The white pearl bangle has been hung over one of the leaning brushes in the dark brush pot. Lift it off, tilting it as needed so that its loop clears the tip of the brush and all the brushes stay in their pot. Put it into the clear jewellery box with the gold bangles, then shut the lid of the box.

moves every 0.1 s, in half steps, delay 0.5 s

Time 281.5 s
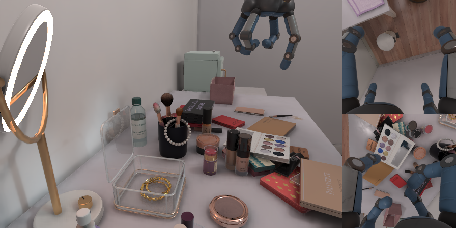C520 R560515404495600505427493568087t500428685i534500632m500535659r466500632e664421414 L563487151496600503598503518195t500610679i610500679m500390679r390500679e594422248

R455520461522478511500t500507497m500503503e444516490
R456522458521478510500t500508497m500502503e442510487
R456522458521478510500m500502503e440510484
R453522457521478510500m500503503
R454522459522478511500m500503503
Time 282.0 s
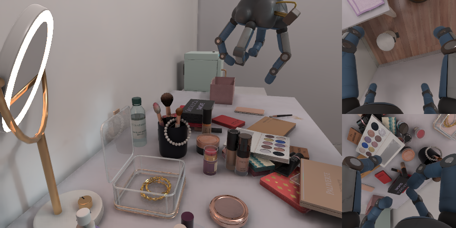C520 R547522394484596522416475548086t500434683i534500632m500539664r466500632e651424413 L562488151496600503598503518195t500610679i610500679m500390679r390500679e595422248

R457522459521478510500m500503503
R462518463520480508500t500502499m500503503
R468516469517482507500t500503498m500503503e452514480
R477512477512486506500m500504503
R484506484508492504500t500501500m500504503
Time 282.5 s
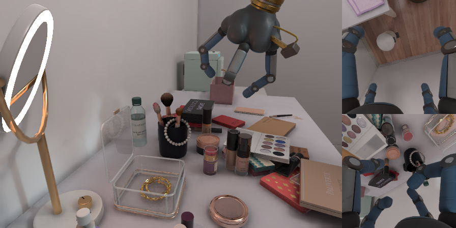C520 R533528384470588536411460523081t500443679i534500632m500543669r466500632e636427408 L562488151496600503598503518195t500610679i610500679m500390679r390500679e595422248

R495502493504496502500t500497502m500504503 L503498498
Rm500504502
R503496498t500498501m500504502
Rm500504502
R500498497
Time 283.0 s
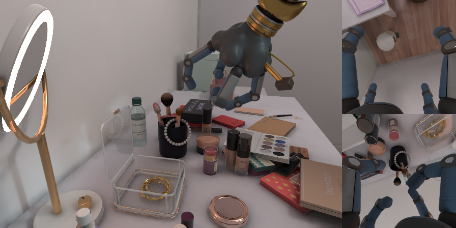C520 R523533376458580543412453502083t500445677i534500632m500549674r466500632e625430404 L562488151496600503598503518195t500610679i610500679m500390679r390500679e595422248

R493512505501502502500m500503502
R485528513
R477542519500502503500e477538494
R472552522500504503500
R469554522500504503500
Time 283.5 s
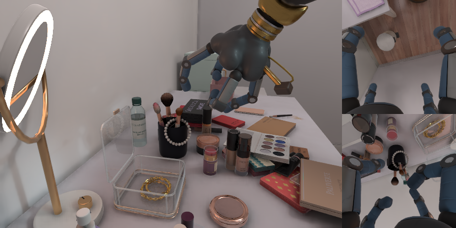C520 R522533376457579544412452500092t500443679i534500632m500554677r466500632e625431404 L562487151496600503598503518195t500610679i610500679m500390679r390500679e595422248

R471552521501504502500
R479538515
R487524509500502503500e487526495
R495508503e488510494
R502500499e496504498
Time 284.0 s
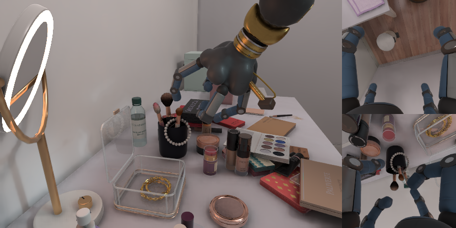C520 R516544381457578545413451503095t500443679i534500632m500557679r466500632e620441403 L562487151496600503598503518195t500610679i610500679m500390679r390500679e595422248

hold
hold
hold
hold
R495510506
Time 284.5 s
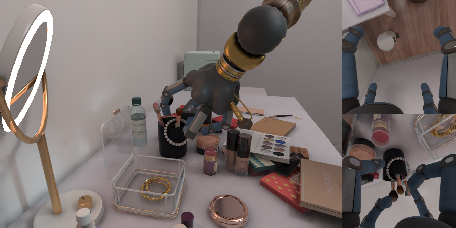C520 R511552384457578546414450505095t500443679i534500632m500557679r466500632e617446402 L562487151496600503598503518195t500610679i610500679m500390679r390500679e595422248

R488522514
R486528515
R486524515
R489520512
R492516510
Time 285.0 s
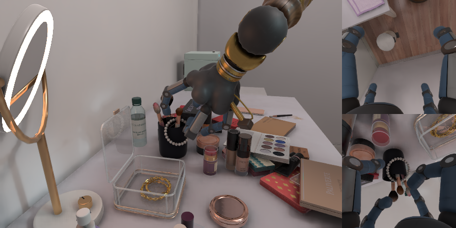C520 R510553385457578546414450505095t500443679i534500632m500557679r466500632e617447402 L562487151496600503598503518195t500610679i610500679m500390679r390500679e595422248

R494512509e487514492
R496510505e491508494
R498504501
hold
hold
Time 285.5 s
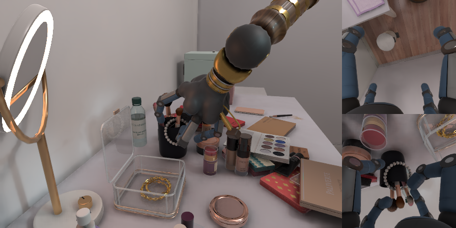C520 R506560389457578546414450505095t500443679i534500632m500557679r466500632e616453402 L562487151496600503598503518195t500610679i610500679m500390679r390500679e595422248

Rt500507500m500497501
hold
Rt500507500
Rt500505500m500496500
Rm500496500
Rm500496500
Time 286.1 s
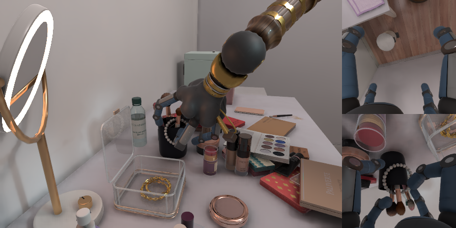C520 R506562390457578546414450505093t500444679i534500632m500557679r466500632e615454401 L562487151496600503598503518195t500610679i610500679m500390679r390500679e595421248

Rm500496500
Rm500495500
Rm500495500
Rm500495500
Rm500495499
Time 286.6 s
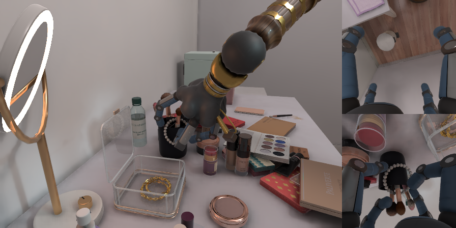C520 R506562390457578546414450505078t500452679i534500632m500551680r466500632e615454401 L562487151496600503598503518195t500610679i610500679m500390679r390500679e595421248

Rt500501499m499494498
Rm499493498
Rt500503498
R502494499
R502488496t500505499m500494499
R502482496t500506499
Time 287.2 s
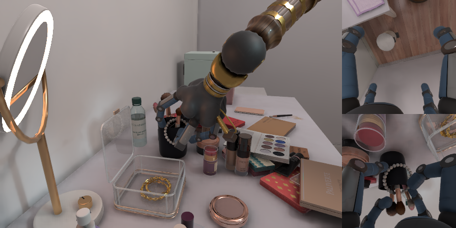C520 R506562390457578546414450505075t500452679i534500632m500546680r466500632e615454401 L562487151496600503598503518195t500610679i610500679m500390679r390500679e595421248

R502476496
R504470495
R503458493e498474497
R504448492e497466495
R504438488e504464499
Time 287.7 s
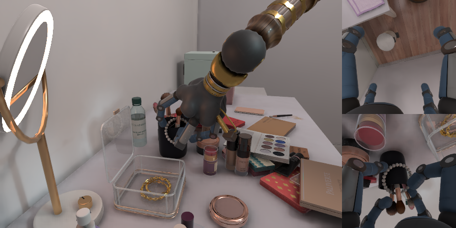C520 R506561390457578546414450505073t500452678i534500632m500545679r466500632e615453401 L562487151496600503598503518195t500610679i610500679m500390679r390500679e595421248

R502436486496502501500e504468499
R501452480484510501500e506482501
R496468473474514501500e504498502
R494482470471516503500
R494490470469518505500
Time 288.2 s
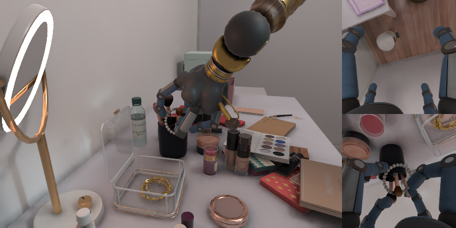C520 R506550388457578546414450504073t500453679i534500632m500545680r466500632e617444402 L562487151496600503598503518195t500610679i610500679m500390679r390500679e595422248

R494496470468516503500
R494496470470516502500
R494496470471516503500e502524503
R493498469469516505500
R491500470469516505500
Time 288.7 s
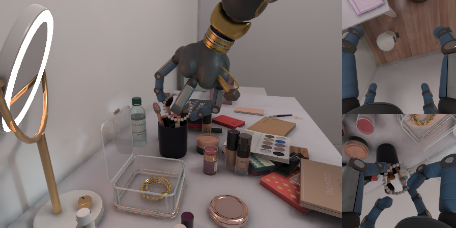C520 R505541382460585534416451524073t500453679i534500632m500545680r466500632e620444404 L562487151496600503598503518195t500610679i610500679m500390679r390500679e595422248

R491502470469516505500
R491506470471516503500
R490510468470516502500e500540500
R486512466468516503500
R485512469469516505500
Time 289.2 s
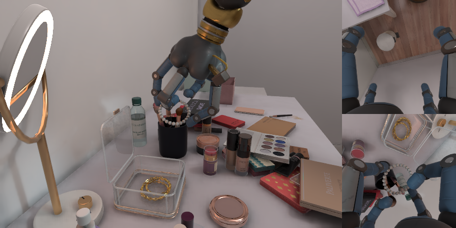C520 R502541373461591514424460551073t500453679i534500632m500545680r466500632e622451406 L562487151496600503598503518195t500610679i610500679m500390679r390500679e595422248

R486516466469516505500
R486518466471516503500
R484518467472516505500e500550493
R485518469472516505500
R490514475478512503500
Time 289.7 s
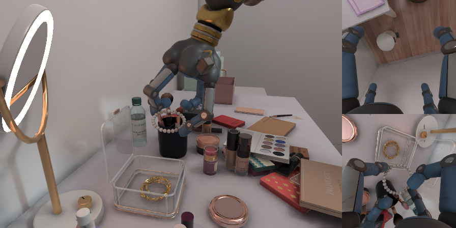C520 R498544364460591493435476572073t500453679i534500632m500545680r466500632e623463406 L562487151496600503598503518195t500610679i610500679m500390679r390500679e595422248

R495508482485508503500
R498502490
R500498497498500501500
hold
R503498498500500500500
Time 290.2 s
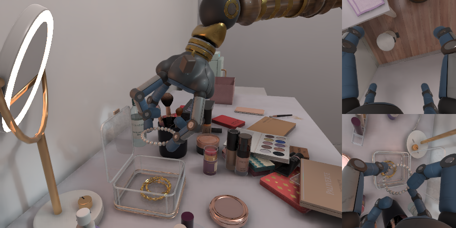C520 R494550355454586476447496585073t500453679i534500632m500545680r466500632e624476405 L562487151496600503598503518195t500610679i610500679m500390679r390500679e595422248

R503500498
R499508498504500492500
R493520497510500486500
R489532495512500479500
R489540498516500474500e422480452
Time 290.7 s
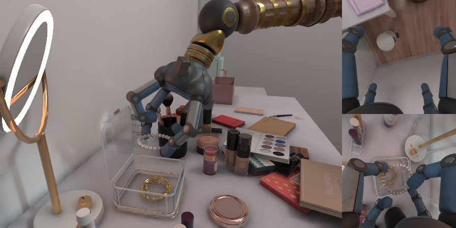C520 R493550353453584472449500586073t500453679i534500632m500545680r466500632e625478405 L562487151496600503598503518195t500610679i610500679m500390679r390500679e595422248

R489544498518500473500e415484442
R489546498518500473500e421496436
R492546499513500481500e437506444
R494542499509500489500
R496536501505500494500
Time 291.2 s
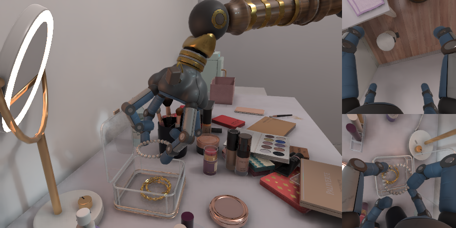C520 R491557353464591478449501586073t500453679i534500632m500545680r466500632e613474398 L562487151496600503598503518195t500610679i610500679m500390679r390500679e595422248

R499530498
R502524499
R503516498
R502506499
R502500499
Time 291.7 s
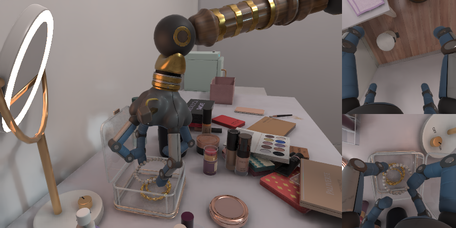C520 R489570354482598489449500586073t500453679i534500632m500545680r466500632e600476386 L562487151496600503598503518195t500610679i610500679m500390679r390500679e595422248

hold
hold
Rt500494500m500504500
hold
Rt500495499
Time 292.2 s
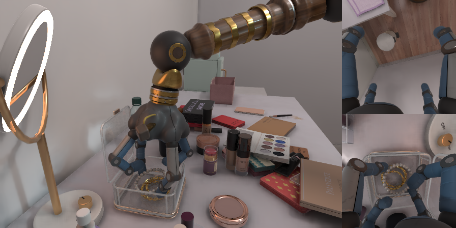C520 R488576354482598490449500586073t500453679i534500632m500545680r466500632e599479385 L562487151496600503598503518195t500610679i610500679m500390679r390500679e595422248

Rt500497500
Rt500499500m500501499
Rt500501501
hold
hold
hold
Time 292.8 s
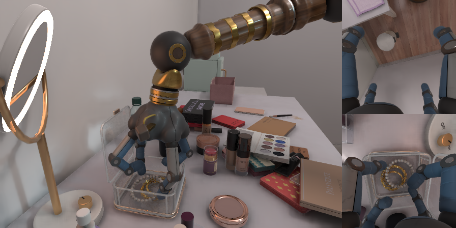C520 R488576354482598490449500586082t500447678i534500632m500549680r466500632e599479385 L562487151496600503598503518195t500610679i610500679m500390679r390500679e595422248

R505476497
R505454497500502503500e500476507
R503440498499508508500e507468517
R500438500498516511500
R497442502497522517500
R494448502497524519500
R492450503496526522500
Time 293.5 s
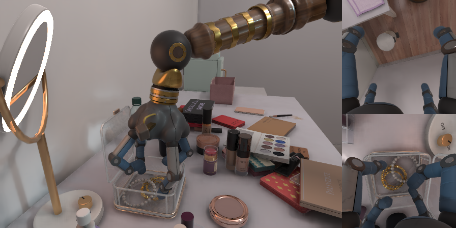C520 R489573354482598490449500586082t500448679i534500632m500550679r466500632e600476387 L562487151496600503598503518195t500610679i610500679m500390679r390500679e595422248

R492450503496526522500e522482521
R494452502496526522500
R493452500496526522500
R493452500498528521500
R493450500498526521500e510498508
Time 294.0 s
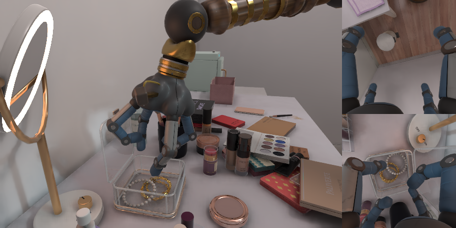C520 R487558355467594492466496594082t500448679i534500632m500550679r466500632e608469395 L563487151496600503598503518195t500610679i610500679m500390679r390500679e595422248

R493452500496526522500e510498508
R493452500496526522500
R488452501496526522500
R481454504498526521500
R461462508498522518500e479512483
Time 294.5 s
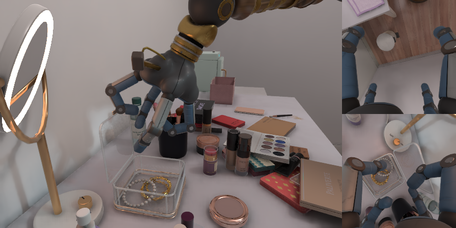C520 R483544356447585501493494600082t500448679i534500632m500550679r466500632e614466400 L562487151496600503598503518195t500610679i610500679m500390679r390500679e595422248

R442474511499518516500e464506474
R438496512
R448522512
R477540506
R510546498500500500500e497530492
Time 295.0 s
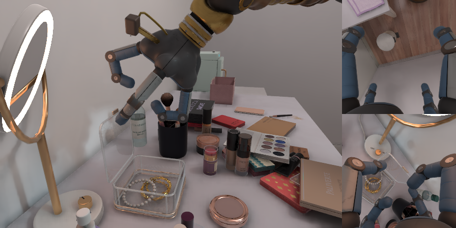C520 R478532358433573513518499598082t500448679i534500632m500550679r466500632e615468400 L563487151496600503598503518195t500610679i610500679m500390679r390500679e595422248

R544530489499500496500e512516506
R565510481500500493500e525500519
R572506481499500491500e527496520
R571510482498500487500e520498515
R567518480497500485500e518502512
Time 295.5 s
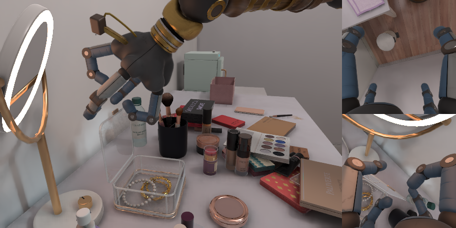C520 R466536360431570516524501597082t500448679i534500632m500550679r466500632e609473395 L562488151496600503598503518195t500610679i610500679m500390679r390500679e595422248

R564528480497500485500e513502508
R560536485497500485500e512506506
R554540487497500485500e511510505
R542538487496500488500e506514501
R532534490498500490500e502514499
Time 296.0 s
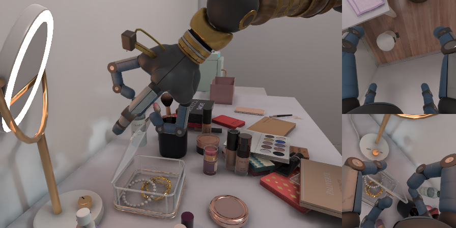C520 R483540356436575515524501597082t500448679i534500632m500550679r466500632e617473401 L563487151496600503598503518195t500610679i610500679m500390679r390500679e595422248

R524532493499500491500e498512497
R520532493497500492500e497512495
R518532495497500492500
R517532496499500491500
R512528496
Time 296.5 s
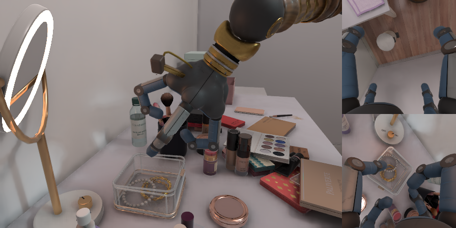C520 R497551353445583513524501597082t500448679i534500632m500550679r466500632e620476403 L562487151496600503598503518195t500610679i610500679m500390679r390500679e595422248

R509524496499500496500
R508520497
R505514497499500498500e494506495
R503512498499500498500e491502494
R503514498
